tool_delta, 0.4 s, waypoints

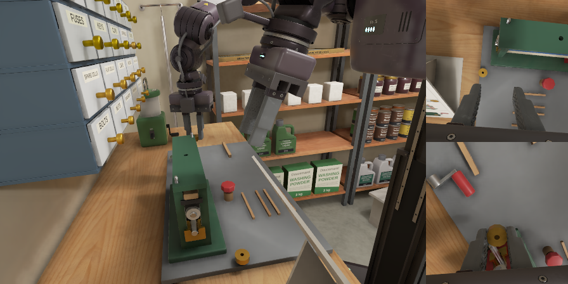R -67 232 631, 0 100 0, 97 0 -22, 23. L 52 126 340, -34 94 -1, -15 -4 99, 40. Base. Camera 371, -2 38 93, 100 7 0

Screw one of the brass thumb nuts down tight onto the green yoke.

R469507474500500458477 L500500500500500500500 B500500500
